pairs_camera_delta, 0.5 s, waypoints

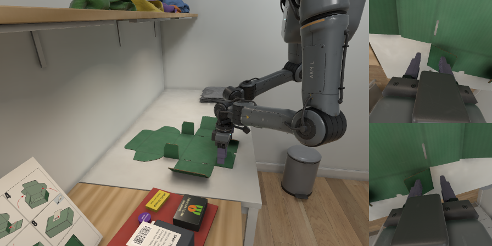R 230 53 1147, 6 86 50, 32 -49 81, 48. L 157 145 952, 0 94 34, 32 -32 89, 48. Base. Camera 582, -3 -91 -42

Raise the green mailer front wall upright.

R: position x=+16 y=-48 z=+33 rotation rx=+3.3 ry=+0.4 rz=-1.0 | L: position x=-19 y=-4 z=-57 rotation rx=-3.0 ry=-0.5 rz=+1.3 | base forward=+0 left=+0 turn_left=+0.0
